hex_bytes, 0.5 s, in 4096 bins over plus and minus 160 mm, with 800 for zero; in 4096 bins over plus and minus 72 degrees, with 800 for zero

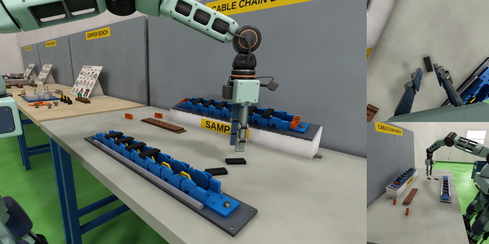R 164 213 577, 0 100 0, 9 0 -100, 39. Base. Camera 282, 1 26 97, 100 -2 0

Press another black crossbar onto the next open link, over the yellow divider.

80A816A1B80280580FC69800800800
